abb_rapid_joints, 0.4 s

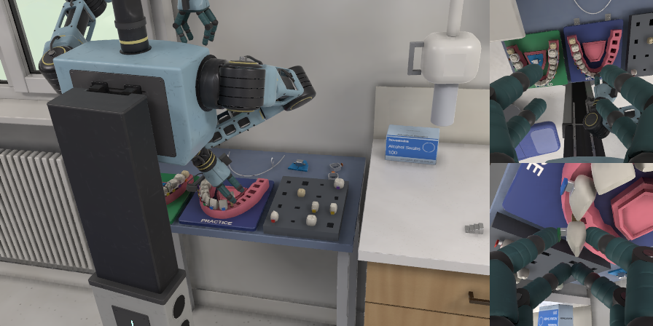R joints 71 10 -126 123 -135 101 -101, 261 -96 89, 37 -34 -86, 68 74 0, 20, tips 19 -18 131, 19 19 131, -19 7 129, -19 -7 128. L joints 116 25 -86 91 -66 104 -20, 432 62 480, 0 0 -100, 0 -100 0, 50, tips 19 33 131, 19 -33 131, -19 -33 131, -19 33 131. Torso joints 854. Base. Camera -851 -679 913, 78 38 -50, 40 -91 -8
T_ROB_R: MoveAbsJ [71.0,9.8,-126.1,122.9,-135.2,100.7,-100.7], vmax, fine, tool0;
T_ROB_R: g_MoveTo 20.2;
T_ROB_R: Set_thumb [18.6,-17.9,130.8];
T_ROB_R: Set_index [18.6,18.5,131.1];
T_ROB_R: Set_middle [-18.6,6.9,128.6];
T_ROB_R: Set_ring [-18.6,-7.3,128.4];
T_ROB_L: MoveAbsJ [115.6,25.1,-85.7,91.1,-66.0,104.1,-20.1], vmax, fine, tool0;
T_ROB_L: g_MoveTo 49.7;
T_ROB_L: Set_thumb [18.6,33.2,130.7];
T_ROB_L: Set_index [18.6,-32.7,130.9];
T_ROB_L: Set_middle [-18.6,-32.7,130.9];
T_ROB_L: Set_ring [-18.6,32.9,130.9];
Set_torso [854.2];
Set_base [0.0,0.0,0.0];

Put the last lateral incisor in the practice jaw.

T_ROB_R: MoveAbsJ [68.5,9.1,-128.2,119.1,-137.8,98.5,-100.9], vmax, fine, tool0;
T_ROB_R: g_MoveTo 5.2;
T_ROB_R: Set_thumb [18.6,-11.3,128.6];
T_ROB_R: Set_index [18.6,8.4,128.0];
T_ROB_R: Set_middle [-18.6,5.4,128.1];
T_ROB_R: Set_ring [-18.6,-5.8,127.9];
T_ROB_L: g_MoveTo 50.2;
T_ROB_L: Set_thumb [18.6,33.4,130.7];
T_ROB_L: Set_index [18.6,-33.2,131.0];
T_ROB_L: Set_middle [-18.6,-33.2,131.0];
T_ROB_L: Set_ring [-18.6,33.3,131.0];
Set_base [-0.1,0.0,0.0];
